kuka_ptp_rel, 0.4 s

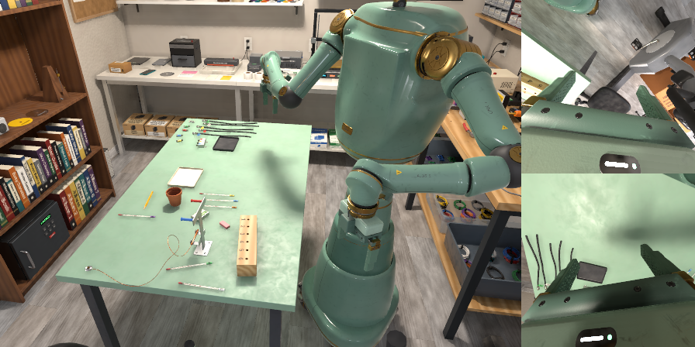R joints 41 0 86 109 87 136 29, 199 -553 232, 0 0 -100, 0 100 0, 110. L joints 16 63 -33 108 92 -101 62, 350 392 220, 0 0 -100, 0 100 0, 110. Torso joints 534. Base. Camera 796 927 854, -29 -80 -53, -94 35 -1

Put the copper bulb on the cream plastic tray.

R: PTP_REL {A1 -0.04, A2 -0.12, A3 -0.22, A4 -0.11, A5 0.06, A6 -0.12, A7 0.39}
L: PTP_REL {A1 0.23, A2 -0.29, A3 -0.07, A4 -0.47, A5 0.02, A6 -0.14, A7 -0.23}
SET_base({forward 2.8, left 0.0, turn_left 0.84})
